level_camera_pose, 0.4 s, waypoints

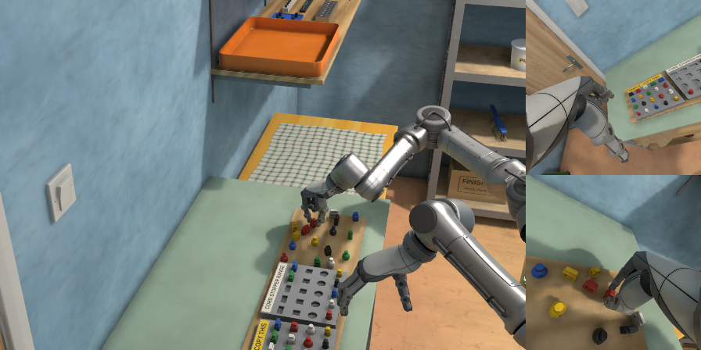R 155 1130 1686, 0 100 -1, -72 1 69, 6, tips 16 34 134, 17 64 136, 6 47 80, -11 43 71. L 224 886 1034, 0 100 0, 100 0 -2, 104, tips 9 10 133, 25 -112 135, 6 -113 135, -11 -113 131. Base. Camera 1164, 0 50 86, 100 -1 0
R539783671500600499428501569006t500500500i500500500m500500500r500500500 L556721509500600500600500498104t500500500i500500500m500500500r500500500 B500500500

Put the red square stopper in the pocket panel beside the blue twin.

R538781671500600499428501569000t501511497i501490496m501500496r500500497
